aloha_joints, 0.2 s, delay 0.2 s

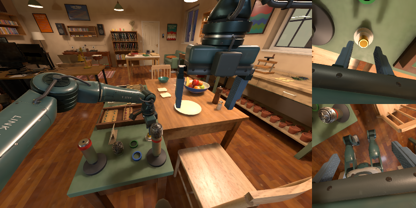R joints 137 32 -97 104 -47 98 -107, 338 -97 375, 0 0 -100, 0 -100 0, 110. L joints 102 12 -121 72 -69 67 -14, 540 67 69, 1 -1 -100, 92 39 1, 44. Torso joints 355. Base. Camera 119 5 505, 85 5 -53, 6 -100 0
[1.784, 0.216, -2.115, 1.264, -1.202, 1.165, -0.252, 0.40, 2.397, 0.555, -1.701, 1.822, -0.816, 1.703, -1.870, 1.00, 0.355, 0.000, 0.000, 0.000]

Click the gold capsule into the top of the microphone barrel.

[1.736, 0.202, -2.129, 1.242, -1.226, 1.130, -0.251, 0.40, 2.397, 0.555, -1.701, 1.822, -0.815, 1.703, -1.870, 1.00, 0.355, 0.000, 0.000, 0.000]
